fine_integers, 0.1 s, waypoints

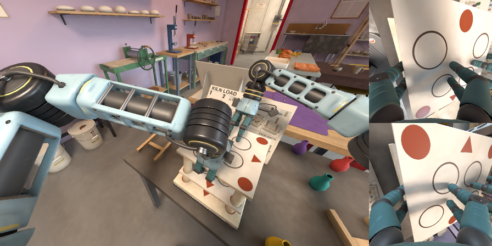R 493 -157 227, -37 24 -90, -75 49 44, 72, tips 18 -48 131, 19 41 131, -19 41 131, -19 -48 131. L 370 -66 227, 36 -22 -90, 75 -50 43, 77, tips 18 43 131, 19 -50 130, -19 -49 131, -19 44 131. Base. Camera 142 6 554, 77 7 -63, 9 -100 0
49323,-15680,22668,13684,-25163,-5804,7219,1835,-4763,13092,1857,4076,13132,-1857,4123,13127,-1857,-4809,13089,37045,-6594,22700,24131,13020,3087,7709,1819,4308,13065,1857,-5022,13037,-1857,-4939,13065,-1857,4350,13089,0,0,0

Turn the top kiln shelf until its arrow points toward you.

48111,-16628,24046,10791,-26997,-6220,3092,1836,-2981,13038,1857,1978,12844,-1857,1970,12839,-1857,-2069,12909,38447,-5461,24200,25269,10025,2355,6289,1821,4329,13065,1857,-3796,13115,-1857,-3905,13040,-1857,4383,13088,2,-11,-1
